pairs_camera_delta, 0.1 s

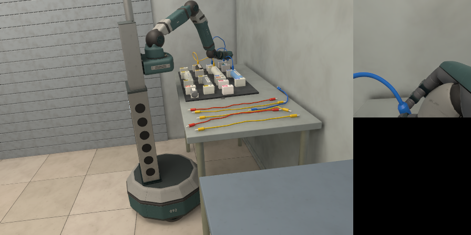R 403 -467 2168, 22 16 96, 97 -18 -19, 3, tips 15 34 124, 16 58 125, 7 45 62. Base. Camera 1371, -10 -92 -39

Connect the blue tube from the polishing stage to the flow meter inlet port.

position x=+0 y=+5 z=+2 rotation rx=+0.0 ry=+0.1 rz=+0.0 grip=-3 thumb thumb_x=+3 thumb_y=+14 thumb_z=-5 index index_x=+2 index_y=-13 index_z=-4 middle middle_x=+0 middle_y=+0 middle_z=+0 | base forward=+0 left=+0 turn_left=+0.0
